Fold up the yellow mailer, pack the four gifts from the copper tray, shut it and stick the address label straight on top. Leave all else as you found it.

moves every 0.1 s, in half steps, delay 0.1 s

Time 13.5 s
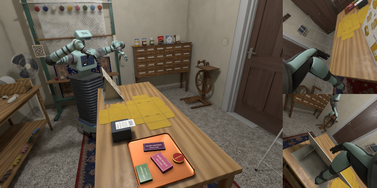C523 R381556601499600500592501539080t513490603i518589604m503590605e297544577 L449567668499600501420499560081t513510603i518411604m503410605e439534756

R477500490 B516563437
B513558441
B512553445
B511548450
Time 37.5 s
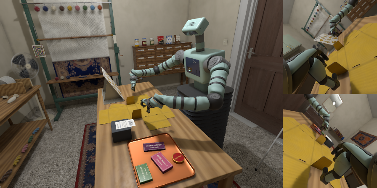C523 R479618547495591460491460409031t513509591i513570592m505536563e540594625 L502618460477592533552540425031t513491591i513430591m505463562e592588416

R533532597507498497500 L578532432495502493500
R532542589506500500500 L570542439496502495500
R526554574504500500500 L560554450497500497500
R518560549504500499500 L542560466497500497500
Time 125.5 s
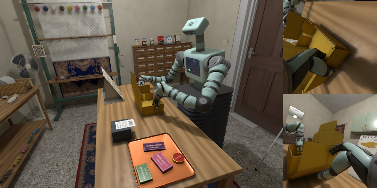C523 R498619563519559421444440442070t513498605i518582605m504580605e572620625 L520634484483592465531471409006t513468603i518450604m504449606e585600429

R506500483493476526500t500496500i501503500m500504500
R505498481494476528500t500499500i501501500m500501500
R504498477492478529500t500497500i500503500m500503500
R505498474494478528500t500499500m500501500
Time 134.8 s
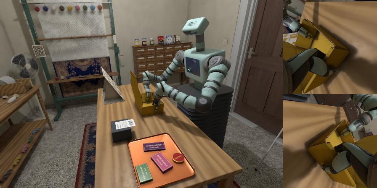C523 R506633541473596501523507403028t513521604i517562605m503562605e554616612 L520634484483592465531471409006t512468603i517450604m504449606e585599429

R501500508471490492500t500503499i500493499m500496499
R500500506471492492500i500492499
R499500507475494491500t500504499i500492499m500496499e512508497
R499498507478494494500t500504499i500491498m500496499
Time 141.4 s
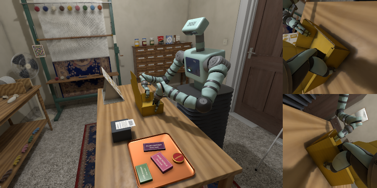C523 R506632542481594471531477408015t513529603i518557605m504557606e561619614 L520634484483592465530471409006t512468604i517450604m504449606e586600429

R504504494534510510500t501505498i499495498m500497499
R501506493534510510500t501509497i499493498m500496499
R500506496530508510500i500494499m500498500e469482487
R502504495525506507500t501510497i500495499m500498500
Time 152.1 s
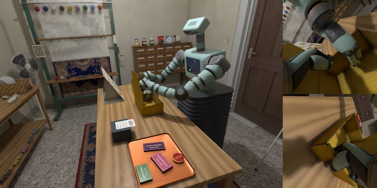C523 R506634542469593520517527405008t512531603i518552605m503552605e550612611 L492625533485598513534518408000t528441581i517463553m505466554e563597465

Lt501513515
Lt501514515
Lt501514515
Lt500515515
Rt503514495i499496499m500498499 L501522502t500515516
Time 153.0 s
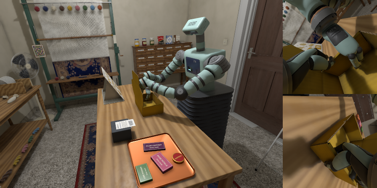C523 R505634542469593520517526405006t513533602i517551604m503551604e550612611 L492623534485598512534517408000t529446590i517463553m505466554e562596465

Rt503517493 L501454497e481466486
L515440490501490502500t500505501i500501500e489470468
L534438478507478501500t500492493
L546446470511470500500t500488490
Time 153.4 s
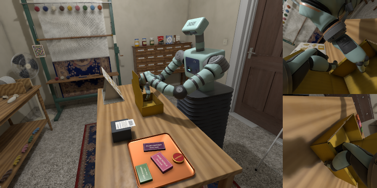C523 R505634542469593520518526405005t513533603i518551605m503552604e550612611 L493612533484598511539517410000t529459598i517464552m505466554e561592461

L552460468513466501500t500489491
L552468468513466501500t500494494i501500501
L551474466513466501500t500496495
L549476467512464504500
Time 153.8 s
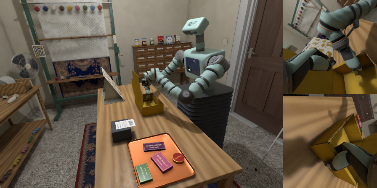C523 R505634541469593520518526405005t513533603i518551605m503552604e550612611 L504603526479597516560526424000t529447588i517465553m505466554e567596449

L546476470512464504500
L538476472513464506500e526524490
L533474474512464508500e522524500
L523470478511466511500
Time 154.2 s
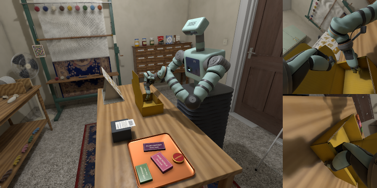C523 R505634541469593520518526405005t512533603i518551605m503552604e550613611 L513597519471594519577535447000t529446586i518465553m505466554e575602444

L513468484509468516500
L507468486507468519500
L504468488506468521500
L503472490505470522500
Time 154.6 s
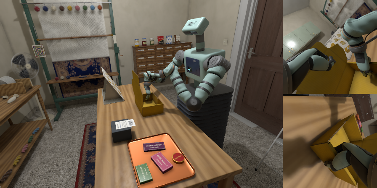C523 R505634541469593520518526405005t513533603i518551605m503552604e550613611 L515588515455588516583548470000t529446586i518465553m505466554e578607446

L501474491503472524500
L498476490502472527500
L496478489502472527500
L492480490503474529500
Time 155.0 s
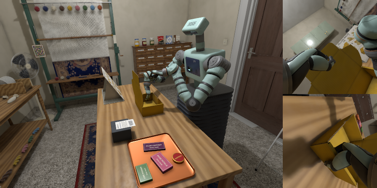C523 R505634541469593520518526405005t513533603i518551605m503552604e550613611 L514582513437577507576564489000t529446586i518465553m505466554e580611452

L488482492501476530500
L486482493498476531500e488492507
L484482492498476531500e484488504
L479486491498478531500e484490504
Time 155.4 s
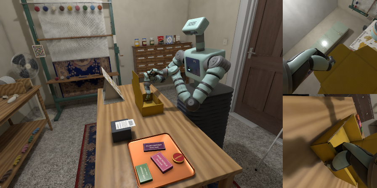C523 R505634541469593520518526405005t513533603i518551605m503552604e550612611 L510576511421561494561579503000t529446586i518465553m505466554e579611455

L477488492496480532500e483490505
L475488491495480530500e481486506
L473490492495480530500
L481494495496486521500
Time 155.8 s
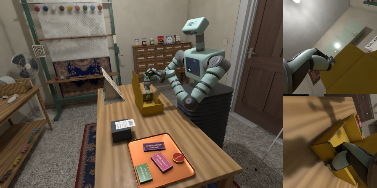C523 R505634541469593520518526405005t513533603i518551605m503552604e550613611 L504572509411541479540591509000t529446586i518465553m505466554e577610456

hold
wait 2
L501502497
Li500500501
L502502499501500502500t500507507i500502511m500500505
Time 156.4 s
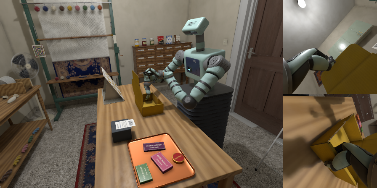C523 R505634541469593520518526405005t512533603i518551605m503552604e550613611 L502572508410535475533594509000t529446586i518465553m505466554e575609457

Lt499532519i501484538m500492526
Lt490564516i503445543m499464542
Lt486570502i500429526m498433534
Lt487557488m498435514
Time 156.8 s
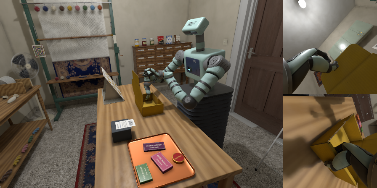C523 R505634541469593520518526405005t513533603i518551605m503552604e550612611 L502572508409534475533594509004t528473603i518452590m505460579e575609457

Lt491533484i498471490
Li499487493m501480493
Lt501505495i500493496m501490495
Lt502502498
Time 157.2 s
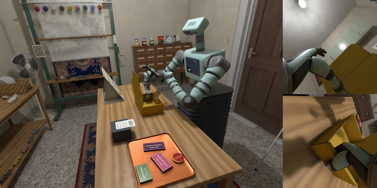C523 R505634541469593520518526405005t513533603i518551605m503552604e550613611 L502572508409534475533594509081t514530591i518393591m503395594e575609457

hold
L497500497t497497502i500502502m500501502
L484500493t497496502i500503502m500502501
L475502491t497499500
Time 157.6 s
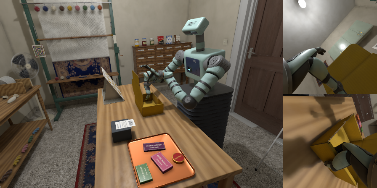C523 R505634541469593520518526405005t512533603i518551605m503552604e550613611 L502572508409534475533594509081t515531590i518390590m504390591e575609456

L470502490t499497502i500506504m500505504
L470502489t500493506i500504504m500509508
L470502489t500491507i500504503m500509507e483478490
L470504489499502498500t500491506i500507505m500505504
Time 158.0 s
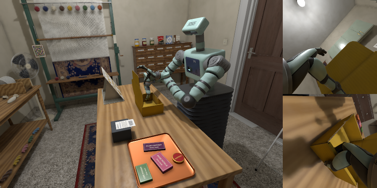C523 R505634541469593520518526405005t513533603i518551605m503552604e550612611 L495572506409534475533594509081t513527593i518396594m504395596e573606456

L467504487t500494504i500506504m500506504
L470510490t500496502
L483520494t500499501i500504503
L495526498t500501499
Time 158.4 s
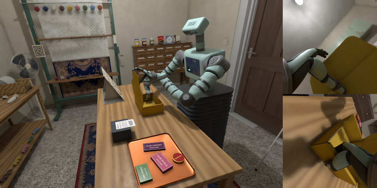C523 R505634541469593520518526405005t513533603i518551605m503552604e550612611 L487573504409535476534594509081t513517600i518402599m504403601e571603454

L502524499t500499500
L512518502i500503501m500502500
L521512504t500494502i500507502m500505501
L526510507500500500500t500500501i500504502m500500499e504504499
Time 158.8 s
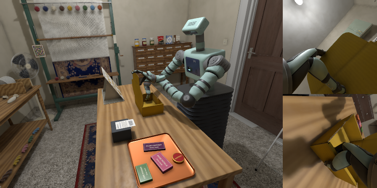C523 R505634541469593520518526405005t512533603i518552605m503552604e550612611 L487577504409534476533594509081t513516600i518402599m504405602e572605454

L529512508t500501500i500504502m500498500
L532516509i500504502
L535522507i500508504
L536528509i500510505
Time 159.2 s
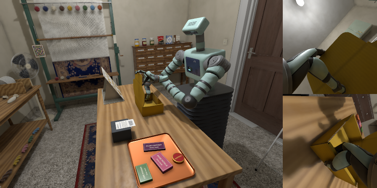C523 R505634541469593520518526405005t512533603i518552605m503552604e550612611 L494578506409534476533594509081t513516601i518399598m504404602e575607454

L536538509i500513507
L532550509i500517508m500501500e520518501
L525560509i500521510e520518501
L518560508i500522509e520518503
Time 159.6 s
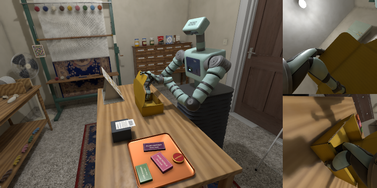C523 R506634541468593520517526405006t512533603i518552605m503552604e550613611 L503583508409534476532594509081t513516600i518395596m504403602e580612455

L517554506i500515505e519514503
L515554505e518512501
L512554504t501500500i500507502e516510502
L510544503t500501500i501506502
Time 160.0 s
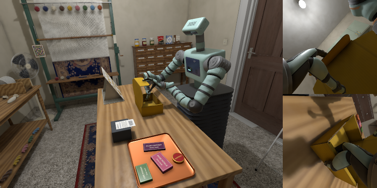C523 R505634541469593520518526405005t512534603i518552605m503552604e550613611 L506595509409534476533594509081t513516600i517410603m504404602e585616455

L504524500t500501500i501505502
Lt499500500i501504502
hold
Li501504501
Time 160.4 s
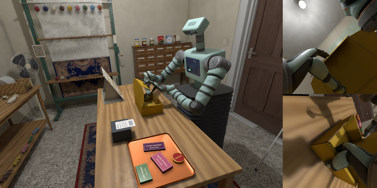C523 R505634541469593520518526405005t512533603i518552605m503552604e550613611 L507600510409534476533594509081t513517600i518408603m504404602e587617455

R502504499 L512502502i501504501
R502500499 L533496506i501503501
R502498499t501510496i500496499m500497499 L548490507i500503501
Rt500501500i500499500m500499500 L553490498499502498500i500502501
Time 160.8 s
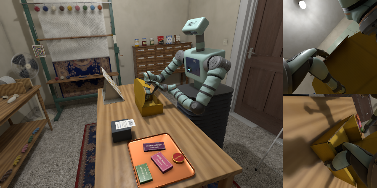C523 R505634541469593520518526405006t513534603i518552605m503552604e550612611 L512599510409534476533594509081t512516600i518408602m504404602e589618455

Rt500499500i500501500m500501500 L547492477500504489500t500497501m500501500e521498466
Rt500498500i500501500m500501500 L532498446504504477500t500493502i499503501m500502500e524490447
Rt500498500i500502500m500502500 L519502430505506470500t500493502i499504501m500503500e527486439
R502502499 L515504429504506466500m500502501e529486443
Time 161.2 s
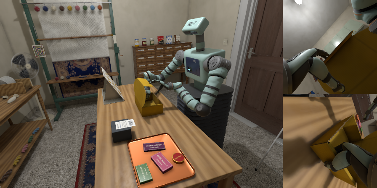C523 R505634541469593520518526405010t512531603i518554605m503554605e550612611 L520597503413545479545589509081t512512602i519407602m504406602e595619448

R503492501t500496500i500504500m500504500 L513506432505504465500t500497501e527484450
R505470502t500492501i500505500m500505500 L512508435505504465500e524480453
R507450501t500492501 L511508435505504465500e521478457
R510438503499502498500t500490501i500506500m500507500 L508510434505502465500t500498501i499504502m500502501e518476458
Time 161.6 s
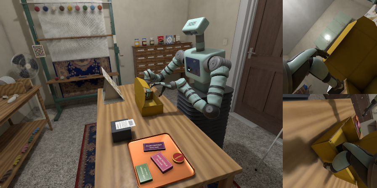C523 R506629541469593520518526405020t512526604i518559606m503559605e548611612 L523599488427567485567574509081t512508603i518409602m504406603e601615435

R512438504497510497500m501504500 L507510437505502465500t500497501i499505502e513470458
R510448504493522499500t500492500i499506499m501506500 L508512439507504465500t500495501i500506502m500504501e511466457
R510458503490532497500i499503499m501503500 L508512439507504465500t500494502i500505502m500503501e510460455
R510470503490534496500t500495500i500502500m500502500 L508512439505504464500t500501501i500502501m500507502e507454454
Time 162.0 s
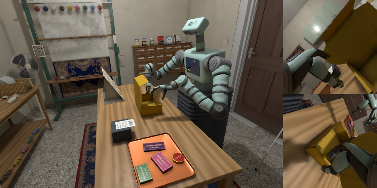C523 R508616542472594520506522403035t512517604i518565605m504565605e543605614 L524601474447584490584553509080t512504604i518414604m504409604e606608425

R506480504490534496500t501495500i500502500m500502500 L508512439505504465500t500501500i500503500m500502501e507446454
R500488506490534496500m500501500 L508514439505504465500i500502500m500503501e507442454
R497492508490534496500t500496500i500503500m500503500 L505516438505504465500t500498500i500503500m500505500e507438458
R496494512490534496500 L504518436505504465500e507438463
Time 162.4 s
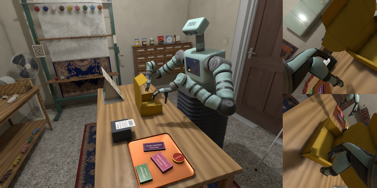C523 R509611543480596518481515403043t513512604i517567605m504567605e542603616 L526604460471596495595529507077t512504604i518417605m504413605e610597415

R493496520490534497500t500496500i500503500m500503500 L504518436505504465500t500497500i500503500m500505500e504442468
R491498525492532497500 L505518438505504465500m499500500e501450476
R489496530490532497500t500496500i500503500m500504500 L504512451504504473500t500491501i500506501m500502500
R486498536490534497500m500503500e510498520 L504508477503502486500t500499500i500502500m500501500
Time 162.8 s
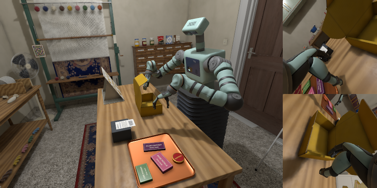C523 R507610547488598515457509410049t513508604i518570605m504570605e544603619 L527608446497600499600503505069t513501605i518420605m503418605e612586408

R483498539490534496500t500497500i500504500m500504500e510498520 Li500499500m500502500
R482498542490534496500e510496524
R480500547490534497500t500496500i500504500m500503500e512494525 L501500502i500498500m500501500
R477500550490534497500e513494527
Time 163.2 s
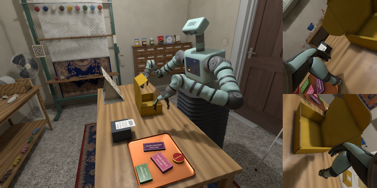C523 R504609556494599510435503424056t512505604i518574605m504574605e548604625 L528608445500600500600500504067t512500605i518421605m503420605e612584407

R474500554492534497500t500496500i500503500m500503500e512492525
R470502555492534497500m500503500
R469500556490532497500t500497500i500503500m500504500
R470502553490530497500
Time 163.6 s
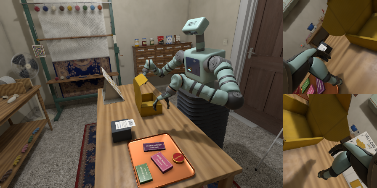C523 R498609567498600503418501443063t512501604i518577605m504577605e553604630 L528608445500600500600500504068t512500605i518420605m504420605e612584407

R478502541495524498500
R489502522
hold
hold
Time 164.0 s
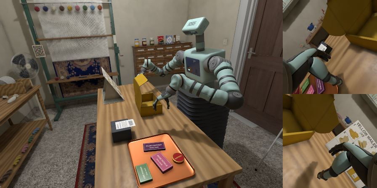C523 R494609574500600500411500455067t512500604i518579605m504580605e555603634 L528608445500600500600500504068t512500605i518420605m504420605e612584407

hold
hold
L503502501
L503502503
hold
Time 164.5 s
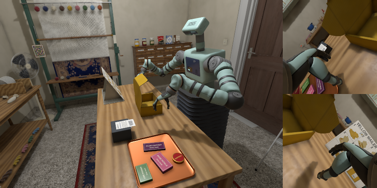C523 R494609574500600500411500455067t512500604i518579605m504580605e555603634 L528608445500600500600500504068t512500605i518420605m504420605e612584407

hold
R502500499 L503500501
hold
R503500501e487502499 L502500499e491496495
Re479506502 L502500499e489500489
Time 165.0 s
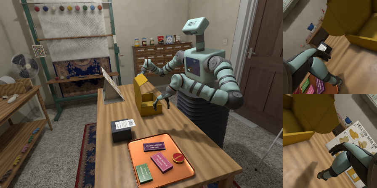C523 R494608574500600500411500455067t512500604i518579605m504580605e555603634 L528608445500600500600500504068t512500605i518420605m504420605e612584407

Re473504507 Le487502488
R500498500e470500510 L500498500e484500487
Re467500513 Le483500485
R503498501498500501500e463500515 Le482502483
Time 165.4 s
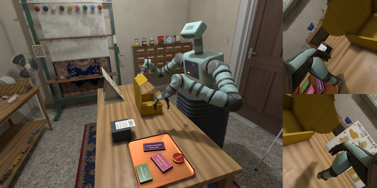C523 R494608574500600500411500455067t512500604i518579605m504580605e551606635 L528608445500600500600500504068t512500605i518420606m504420605e610586405

Re461498516 L503498501e481502484
R501500502e461496516 Le481502484
Re461494516 Le481500486
Re462492513 Le481500486
